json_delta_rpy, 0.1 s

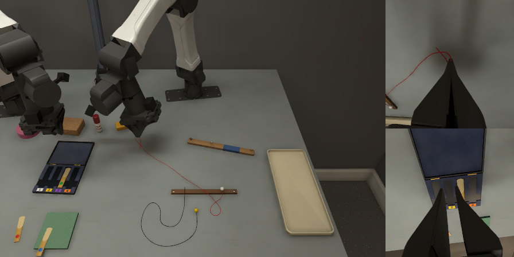R 303 -102 102, 13 0 -99, 12 99 2, 14. L 291 99 48, 9 27 -96, -94 34 1, 0. Camera 932 160 656, -72 11 -68, 16 99 0

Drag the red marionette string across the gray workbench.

{"left": {"position": {"x": 3.8, "y": -2.7, "z": -7.5}, "rotation": {"roll": 0.0, "pitch": 0.1, "yaw": -0.3}}}
